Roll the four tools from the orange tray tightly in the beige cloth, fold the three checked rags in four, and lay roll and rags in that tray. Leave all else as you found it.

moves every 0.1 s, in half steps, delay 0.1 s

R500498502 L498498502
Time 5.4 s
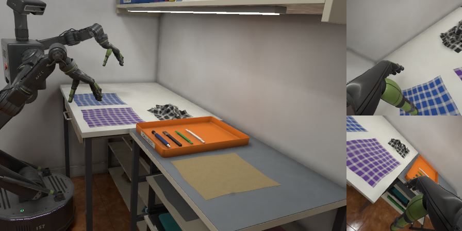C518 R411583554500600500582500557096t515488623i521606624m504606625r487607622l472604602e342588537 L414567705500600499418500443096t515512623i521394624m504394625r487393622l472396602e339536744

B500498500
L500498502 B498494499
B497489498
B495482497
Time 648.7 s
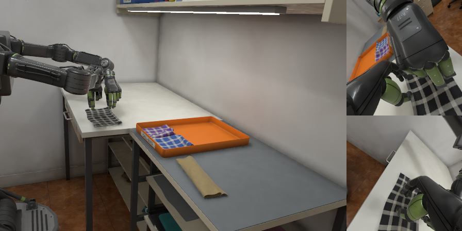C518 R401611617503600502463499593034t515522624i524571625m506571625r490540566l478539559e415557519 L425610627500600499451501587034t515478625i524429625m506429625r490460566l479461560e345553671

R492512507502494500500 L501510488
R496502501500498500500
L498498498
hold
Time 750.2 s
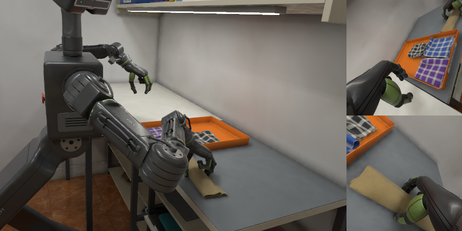C518 R530622482500600501594500533060t515508624i524584625m506582625r490540566l478540559e502575396 L468579594516598507403514518040t515481624i524426625m507426626r490460566l479461560e366548617

Rt500504500i500495500m500495500
Rt500504500i500495500m500495500
Rt500504500i500495500m500495500
Rt500504500i500495500m500495500
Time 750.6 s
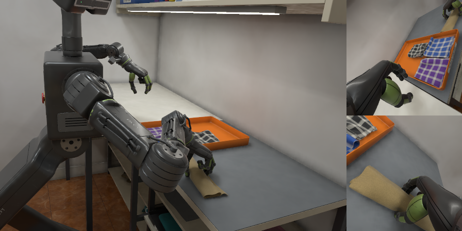C518 R530622482500600501594500533050t515512624i524578626m506577625r490540566l478540559e502575396 L468579594516598507403514518040t515481624i524426625m507426626r490460566l479461560e366548617

Rt500505500i500495500m500495500
Ri500495500m500495500
Rt500505500i500494500m500495500
Rt500505500i500494500m500495500
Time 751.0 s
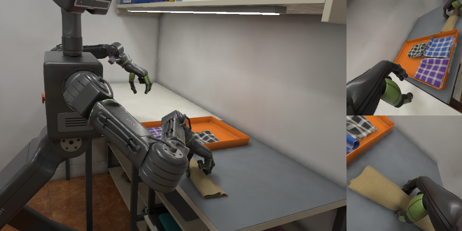C518 R530622482500600501594500533043t515515625i524573626m506572626r490540566l478540559e502575396 L468579594516598507403514518040t515481624i524426625m507426626r490460566l479461560e366548617

Rt500506500i500493500m500494500
Rt500501499i500492499m500493499
Rt500502500i499491499m500498499
Ri499491499
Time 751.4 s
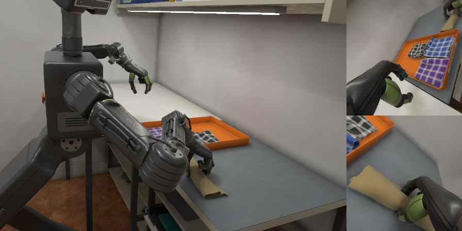C518 R530622482500600501594500533041t515513625i524569626m506569626r490540566l478540559e502575396 L468579594516598507403514518040t515481624i524426625m507426626r490460566l479461560e366548617

Rt500502500
Rt500506499i499496498m500496499
Rt501511499i499494498m500494499r500500498l501500498
Rt501516498i499492497m500492498r500500497
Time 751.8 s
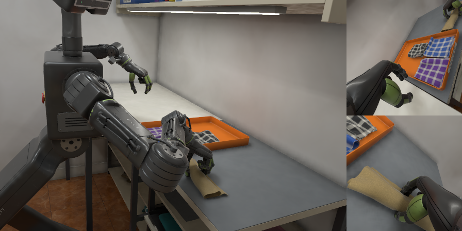C518 R530622482500600501594500533040t515512624i524567626m506569625r490540566l478540559e502575396 L468579594516598507403514518040t515481624i524426625m507426626r490460566l479461560e366548617

Rl501500497
Rt500511499i499493499m500494499r500500497
R500498498r500500497l500500498
Ri499494499r500500497l500500498
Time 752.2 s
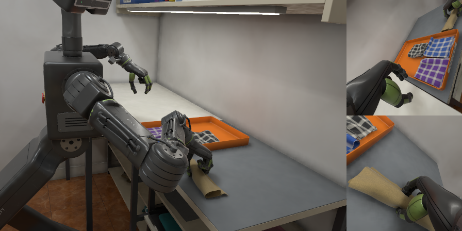C518 R530623482500600501594500533028t515520624i524563625m507564624r490540563l479540556e502575395 L468579594516598507403514518040t515481624i524426625m507426626r490460566l479461560e366548617

Rt501512498i499492498m499493498r500500497l500500498
Rr500500497l500501498
R498498500l500501498
Rt501513498i499492498m500493498r500501498l500501498
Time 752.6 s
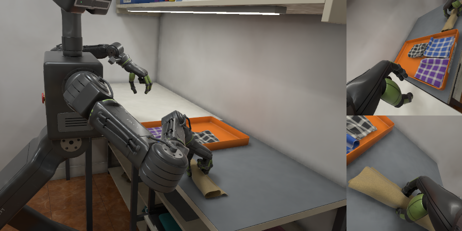C518 R530622481500600501594500533027t515520624i523562625m506562625r490540559l479540553e502575395 L468579594516598507403514518040t515481624i524426625m507426626r490460566l479461560e366548617

Rl500501498
Rr499501498
R498500498t501514497i499492498r499501499l500501499
hold
Ri499492498r500502499
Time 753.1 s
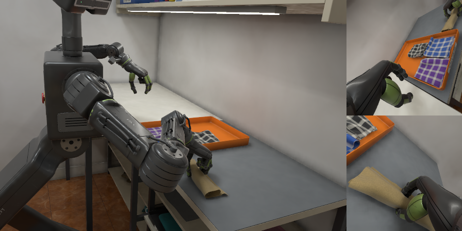C518 R530622481500600501594500533027t515519625i523561626m506562625r490541557l478542551e501575395 L468579594516598507403514518040t515481624i524426625m507426626r490460566l479461560e366548617

Rm499493498
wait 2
Rt501515497m500493497
Ri499491498
hold
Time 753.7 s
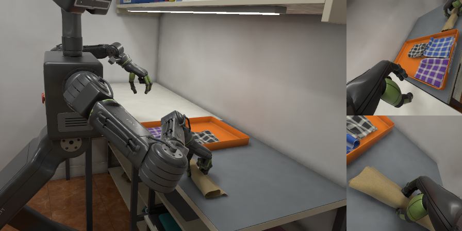C518 R530622481500600501594500533027t515519624i524561626m506562626r490543556l478542551e501575395 L468579594516598507403514518040t515481624i524426625m507426626r490460566l479461560e366548617

hold
Rm500492497
R498500500
hold
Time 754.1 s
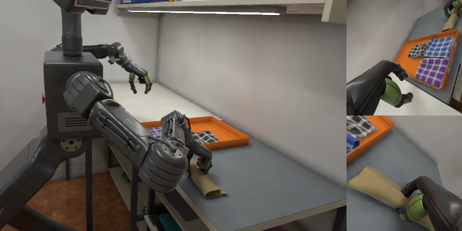C518 R530622481500600501595499533027t515519624i524561626m507562626r490543556l478542551e501575395 L468579594516598507403514518040t515481624i524426625m507426626r490460566l479461560e366548617

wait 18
R500498500
R500496500
R500494500
R500490500
R500488500
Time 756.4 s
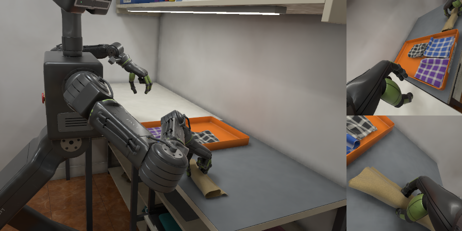C518 R529622481500600500594500533027t515519624i524560626m507561626r490543556l478542551e501575395 L468579594516598507403514518040t515481624i524426625m507426626r490460566l479461560e366548617

R500486498
R500480498e506486501
R498474498
R498472498
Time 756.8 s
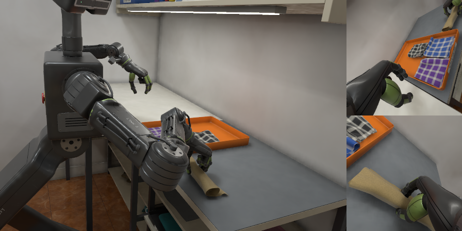C518 R529619481500600501594500533027t515519624i524560626m507561626r490543556l478542551e502573395 L468579594516598507403514518040t515481624i524426625m507426626r490460566l479461560e366548617

R498472500
R498476500
R498484500
R500492500
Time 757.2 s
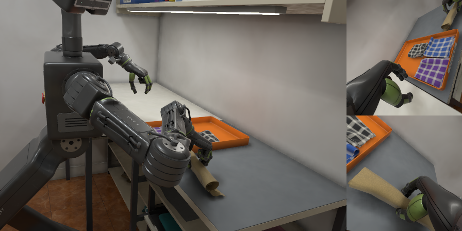C518 R529614481500600501594499533027t515519624i524560626m507561626r490543556l478542551e503571395 L468579594516598507403514518040t515481624i524426625m507426626r490460566l479461560e366548617

R500496500
R500498500500502500500
hold
hold
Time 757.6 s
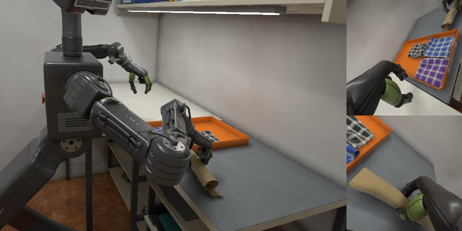C518 R529613481500600500595500532027t515519624i524560626m507561626r490543556l478542551e503571395 L468579594516598507403514518040t515481624i524426625m507426626r490460566l479461560e366548617

R500498498
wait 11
R500492500
R500482502
R501468504500502500500
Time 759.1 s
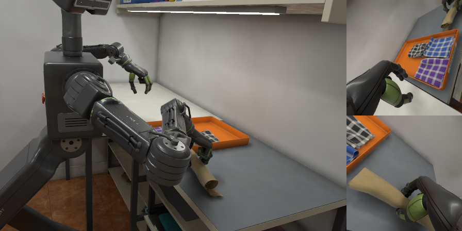C518 R529612481500600500595500532027t515519624i524560626m507561626r490543556l478542551e503571395 L468579594516598507403514518040t515481624i524426625m507426626r490460566l479461560e366548617

R501458506
R504452511500504500500
R506450518500504498500
R511454525500506498500
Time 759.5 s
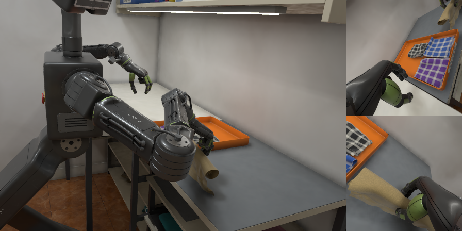C518 R530602484501600500595499530027t515519624i524560626m507561626r490543556l478542551e507569400 L468579594516598507403514518040t515481624i524426625m507426626r490460566l479461560e366548617

R516456532500508498500
R519460535502508498500
R518464532503506497500
R513472523501504496500e520488531
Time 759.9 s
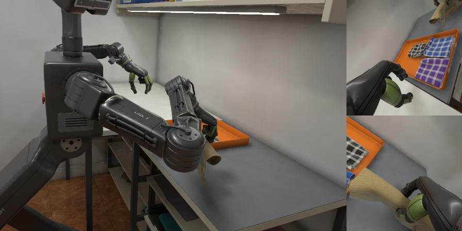C518 R534594491502600502597497525027t515519624i524560626m507561626r490543556l478542551e514568410 L468579594516598507403514518040t515481624i524426625m507426626r490460566l479461560e366548617

R509480514500504498500
R505490507
hold
hold
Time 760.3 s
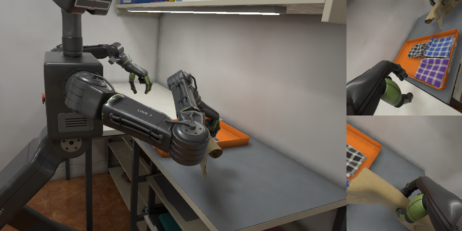C518 R535592493503600502597497523027t515519624i524560626m507561626r490543556l478542551e516566413 L468579594516598507403514518040t515481624i524426625m507426626r490460566l479461560e366549617

hold
hold
hold
hold
